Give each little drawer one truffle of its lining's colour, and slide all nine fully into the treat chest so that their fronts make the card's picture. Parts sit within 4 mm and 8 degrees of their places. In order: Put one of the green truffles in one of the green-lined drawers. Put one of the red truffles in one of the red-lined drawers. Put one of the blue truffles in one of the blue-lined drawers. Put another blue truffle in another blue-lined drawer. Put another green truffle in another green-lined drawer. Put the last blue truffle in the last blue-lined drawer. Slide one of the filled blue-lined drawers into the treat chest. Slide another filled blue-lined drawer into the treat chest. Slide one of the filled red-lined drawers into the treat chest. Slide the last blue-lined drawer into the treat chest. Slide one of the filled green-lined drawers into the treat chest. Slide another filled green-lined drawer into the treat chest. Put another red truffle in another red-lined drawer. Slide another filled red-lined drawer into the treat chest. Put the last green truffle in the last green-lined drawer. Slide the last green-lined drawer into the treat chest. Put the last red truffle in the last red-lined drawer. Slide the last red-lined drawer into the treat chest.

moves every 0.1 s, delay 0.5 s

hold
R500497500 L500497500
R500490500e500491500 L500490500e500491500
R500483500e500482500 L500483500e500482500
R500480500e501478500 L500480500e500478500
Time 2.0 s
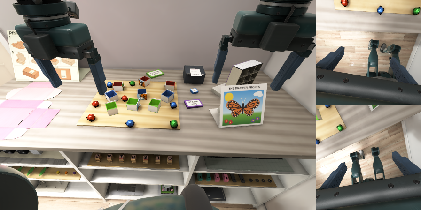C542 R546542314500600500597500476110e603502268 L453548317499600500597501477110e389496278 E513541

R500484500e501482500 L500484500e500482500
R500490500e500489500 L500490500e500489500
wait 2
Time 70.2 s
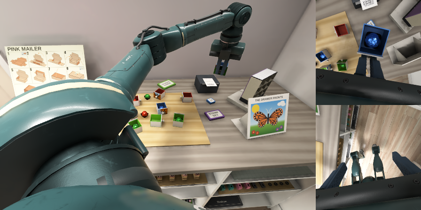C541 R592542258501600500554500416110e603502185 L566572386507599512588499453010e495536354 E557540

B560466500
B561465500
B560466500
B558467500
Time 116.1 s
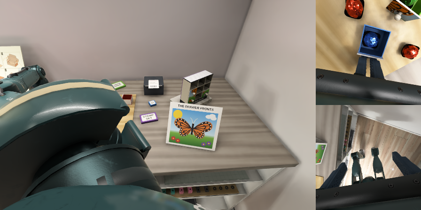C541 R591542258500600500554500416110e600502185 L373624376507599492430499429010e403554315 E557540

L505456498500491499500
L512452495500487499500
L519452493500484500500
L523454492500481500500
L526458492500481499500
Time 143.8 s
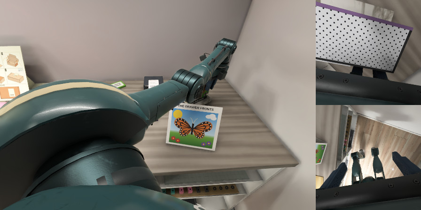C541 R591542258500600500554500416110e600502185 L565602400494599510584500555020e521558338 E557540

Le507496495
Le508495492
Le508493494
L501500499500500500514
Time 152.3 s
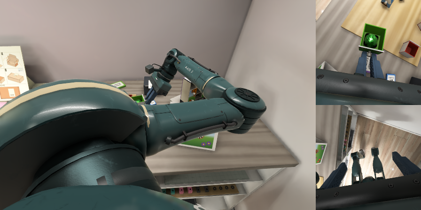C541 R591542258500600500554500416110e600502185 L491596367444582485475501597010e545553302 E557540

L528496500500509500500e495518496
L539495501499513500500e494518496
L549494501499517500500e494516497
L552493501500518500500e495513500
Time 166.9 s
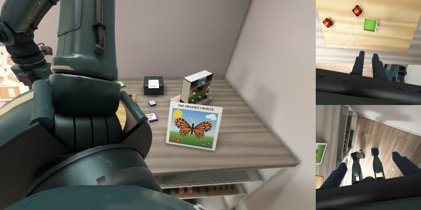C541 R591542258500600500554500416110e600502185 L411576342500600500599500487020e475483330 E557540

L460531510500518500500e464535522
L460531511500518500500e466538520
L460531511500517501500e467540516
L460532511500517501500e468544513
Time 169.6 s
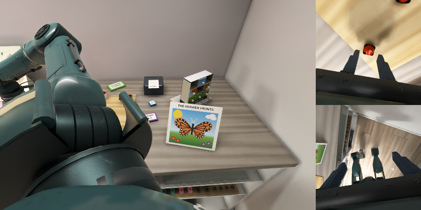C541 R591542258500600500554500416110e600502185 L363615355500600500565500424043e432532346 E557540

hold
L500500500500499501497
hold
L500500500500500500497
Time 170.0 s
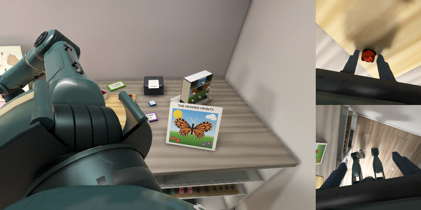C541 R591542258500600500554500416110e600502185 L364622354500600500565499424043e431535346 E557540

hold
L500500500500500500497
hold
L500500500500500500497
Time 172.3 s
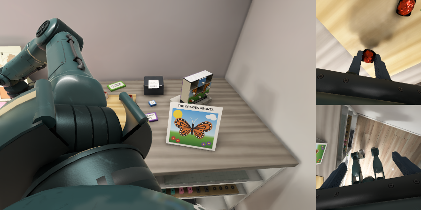C541 R591542258500600500554500416110e600502185 L370613361500600500571500430029e438524348 E557540

L536497539500497500500
L536498538500496499500
L536499538500496499500
L535500538500496500500
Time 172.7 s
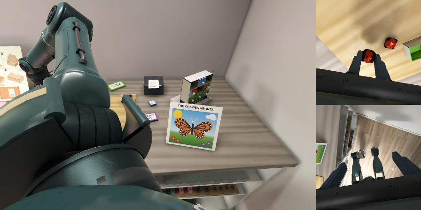C541 R591542258500600500554500416110e600502185 L385610377500600500575500434029e446520350 E557540

L534500537500496500500
L532501534500496500500
L525501526
L517500519501498499500
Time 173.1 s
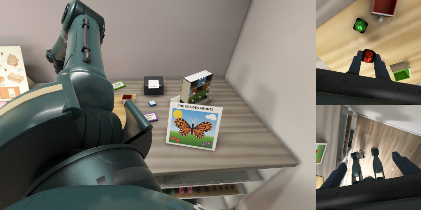C541 R591542258500600500554500416110e600502185 L400609393500600500578500438029e453521352 E557540

L509500510
hold
hold
hold
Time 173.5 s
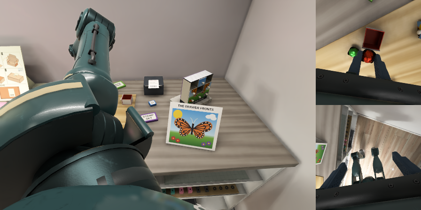C541 R591542258500600500554500416110e600502185 L413609408499600499582500442029e458526355 E557540

L498506499
L496512498500499500500
L496515498
L499514500
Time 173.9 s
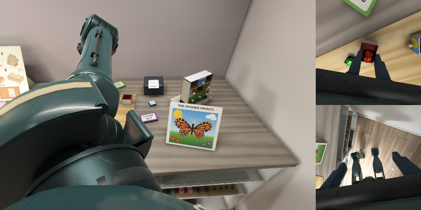C541 R591542258500600500554500416110e600502185 L417610411500600500582500443029e458527355 E557540

L500510500
L500505500500500501506
Le497497499
L501500500500500500500
hold
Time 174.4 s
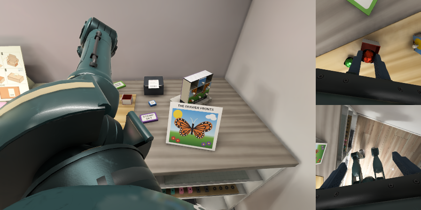C541 R591542258500600500554500416110e600502185 L416614411500600500583500444029e456530355 E557540

L499500500500500500505
hold
hold
L500500500
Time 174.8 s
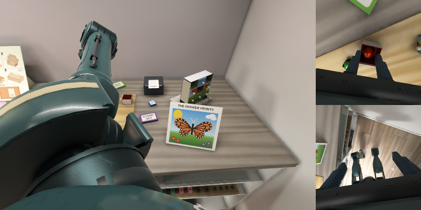C541 R591542258500600500554500416110e600502185 L416616411500600500583500444035e455530355 E557540

hold
hold
L500500500500500500518
hold
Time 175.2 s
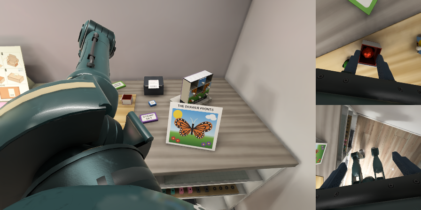C541 R591542258500600500554500416110e600502185 L416616411500600500583500444040e455530355 E557540

hold
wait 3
L501503500
L501509499
L501510499
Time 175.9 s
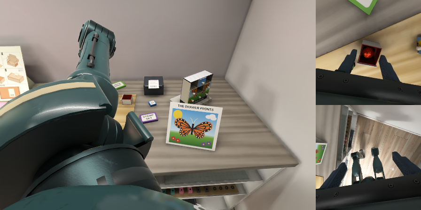C541 R591542258500600500554500416110e600502185 L416616411500600500583500444058e455530355 E557540

L500507500
hold
L500501500
hold
L501500500500500500496
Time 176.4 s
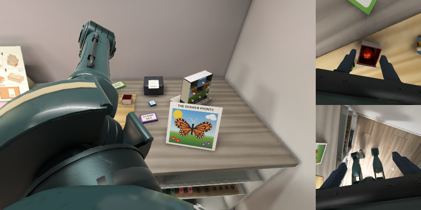C541 R591542258500600500554500416110e600502185 L416619411500600500583500444058e455532355 E557540

hold
L500500500500500500496
hold
L500500500500500500496
hold
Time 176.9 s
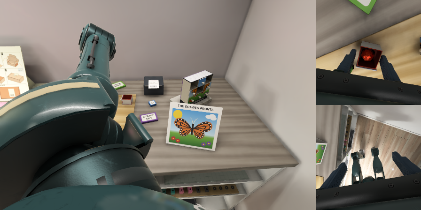C541 R591542258500600500554500416110e600502185 L416620411500600500583500444058e455532355 E557540

L500500500500500500496
hold
hold
hold
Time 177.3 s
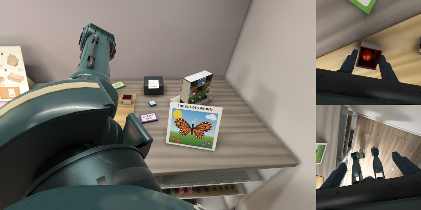C541 R591542258500600500554500416110e600502185 L416620411500600500583500444047e455532355 E557540

L500500500500500500496
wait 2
L500495500
L500491500
L501496500
L500504500
L499507500
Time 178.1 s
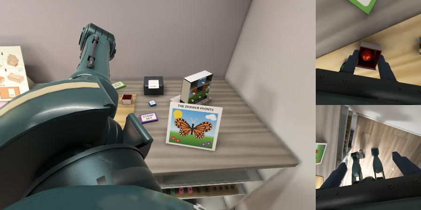C541 R591542258500600500554500416110e600502185 L416620411500600500583500444045e455532355 E557540

L500504500500500500513
hold
hold
hold
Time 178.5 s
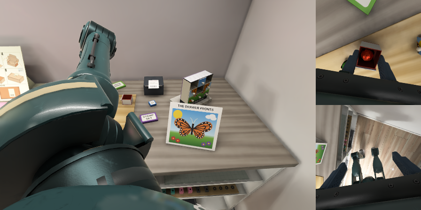C541 R591542258500600500554500416110e600502185 L416619411500600500583500444045e455531355 E557540

hold
hold
L499500500
hold
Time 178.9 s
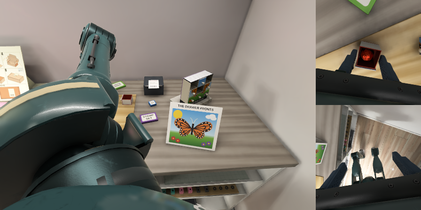C541 R591542258500600500554500416110e600502185 L416620411500600500583500444058e455532355 E557540

hold
L500501500
L500501500500499500496
hold
L500500500500500500500
L500500500500500500496
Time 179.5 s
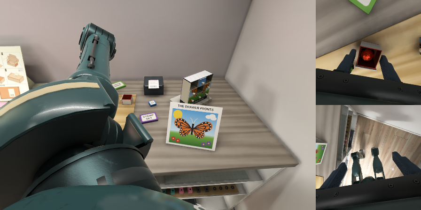C541 R591542258500600500554500416110e600502185 L416620411500600500583500444058e455532355 E557540

hold
L500500500500500500496
hold
L500500500500500500496
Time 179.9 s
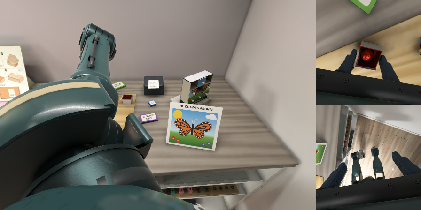C541 R591542258500600500554500416110e600502185 L416620411500600500583500445050e455532355 E557540

hold
L500500500500500500496
hold
hold
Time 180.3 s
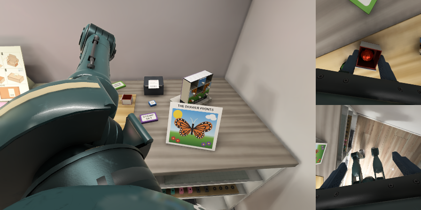C541 R591542258500600500554500416110e600502185 L416620411500600500583500445046e455532355 E557540

L500495500
L501491500500501500506
L501496500
L500504500
L499507500
L500504500500500500513
hold
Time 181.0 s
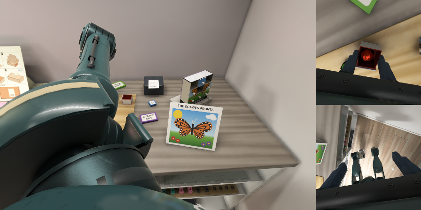C541 R591542258500600500554500416110e601502185 L416618411500600500583500444045e456531355 E557540

hold
hold
hold
hold
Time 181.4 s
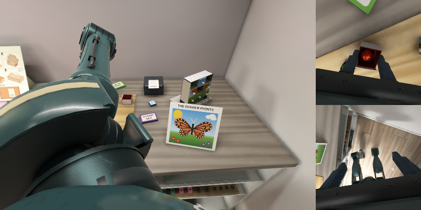C541 R591542258500600500554500416110e600502185 L416620411500600500583500444049e455532355 E557540

hold
L499499501
L499500501
L499501500500499500500
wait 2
L500500500500500500496
hold
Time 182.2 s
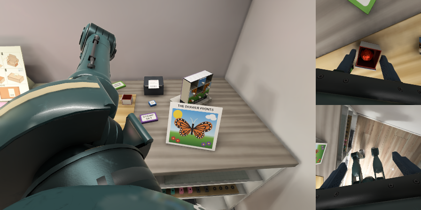C541 R591542258500600500554500416110e600502185 L416619411500600500583500444058e455532355 E557540

hold
L500500500500500500496
hold
L500500500500500500496
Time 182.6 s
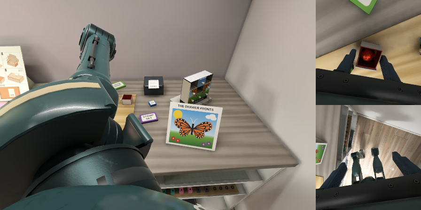C541 R591542258500600500554500416110e600502185 L416620411500600500583500445058e455533355 E557540

hold
L500500500500500500496
hold
L500500500500500500496
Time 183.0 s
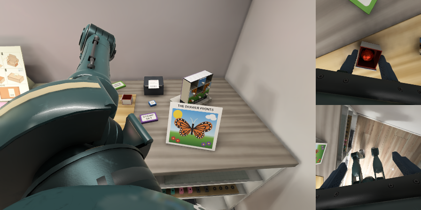C541 R591542258500600500554500416110e600502185 L416620411500600500583500445050e455533355 E557540

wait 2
L500495500
L501491500500501500500
L501496500500501500506
L500505499
L499507500
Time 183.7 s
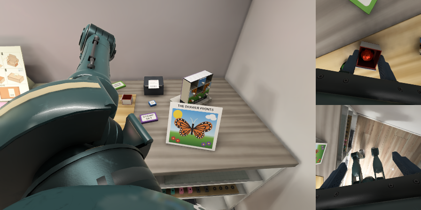C541 R591542258500600500554500416110e600502185 L416620411500600500583500445045e455533355 E557540

L500504500500500500513
hold
hold
hold
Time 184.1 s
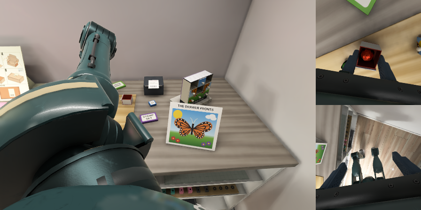C541 R591542258500600500554500416110e600502185 L416619411500600500583500444045e455532355 E557540

hold
hold
L499500500
L499499501
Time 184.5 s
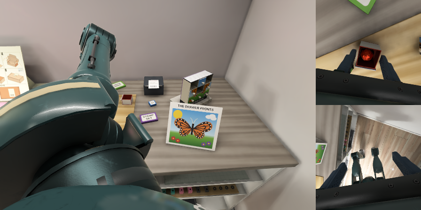C541 R591542258500600500554500416110e600502185 L416620411500600500583500444058e455532355 E557540

L499500501
L499501500
hold
L500500500
hold
L500500500500500500496
L500500500
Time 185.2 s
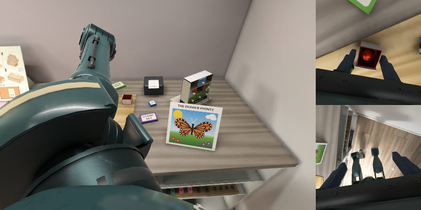C541 R591542258500600500554500416110e600502185 L416620411500600500583500444058e455533355 E557540

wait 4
L500500500500500500496
hold
L500500500500500500496
hold
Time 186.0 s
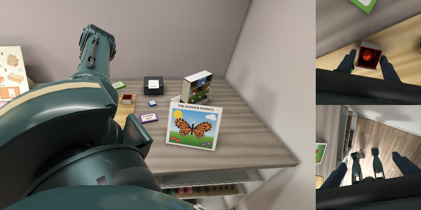C541 R591542258500600500554500416110e600502185 L416620411500600500583500444054e455533355 E557540

L500500500500500500496
hold
L500500500500500500496
hold
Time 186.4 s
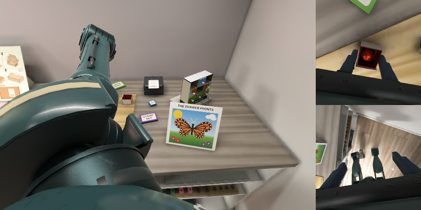C541 R591542258500600500554500416110e600502185 L416620411500600500583500444046e455533355 E557540

hold
L500500500500500500506
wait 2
L501495500
L501491500
L501496500
L500505499
L500507500
L500504500500500500513
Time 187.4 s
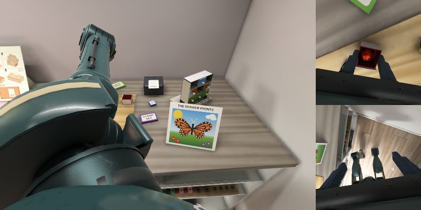C541 R591542258500600500554500416110e600502185 L416620411500600500583500444045e455532355 E557540

hold
hold
hold
hold
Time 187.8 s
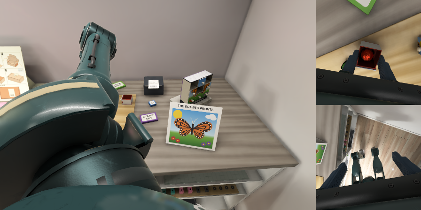C541 R591542258500600500554500416110e600502185 L416619411500600500583500444045e455532355 E557540

L500500500
hold
hold
hold
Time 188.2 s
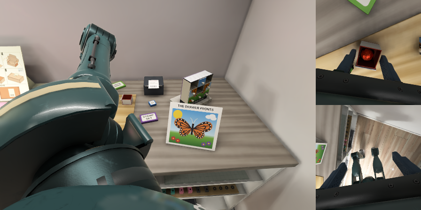C541 R591542258500600500554500416110e600502185 L416620411500600500583500444058e455532355 E557540

L499499501
hold
L500501501
hold
L500500500500499500496
hold
L500500500500500500500
L500500500500500500496
hold
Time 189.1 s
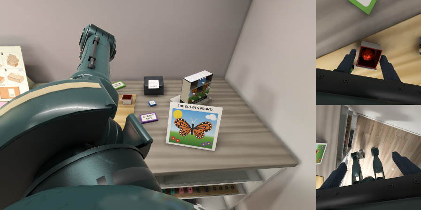C541 R591542258500600500554500416110e600502185 L416620411500600500583500444058e455533355 E557540

L500500500500500500496
hold
L500500500500500500496
hold
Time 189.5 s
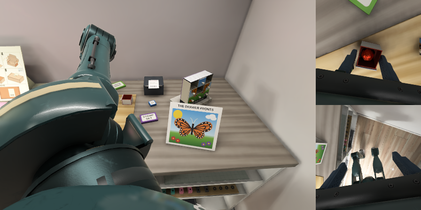C541 R591542258500600500554500416110e600502185 L416620411500600500583500444050e455533355 E557540

L500500500500500500496
hold
hold
L500495500
